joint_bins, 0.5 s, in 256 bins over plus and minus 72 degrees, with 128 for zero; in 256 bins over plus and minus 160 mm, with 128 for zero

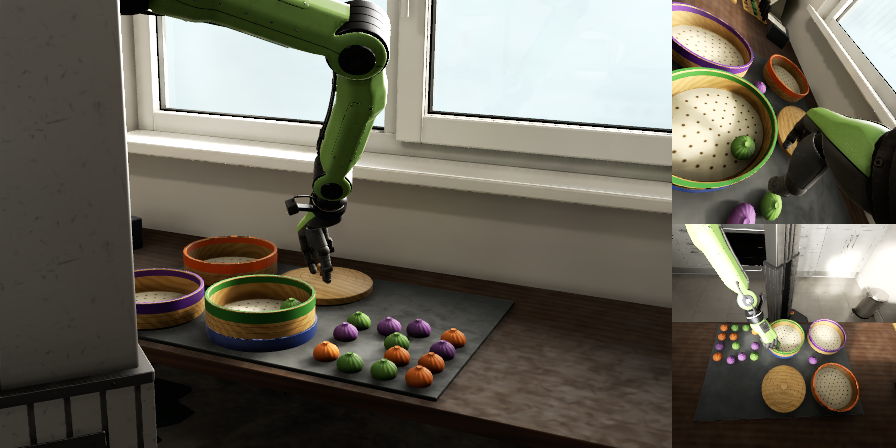R joints -54 68 89 -7 63, 232 -530 116, -7 -14 -99, 100 -1 -7, 31, tips 15 15 124, 15 79 125, 7 43 74, -10 40 66. Torso joints 912. Camera -1253 105 668, 88 -39 -28, -41 -91 1

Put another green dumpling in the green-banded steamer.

128 114 90 169 104 84 128 128 128 128 128 128 128 128 128 128 128 128 128
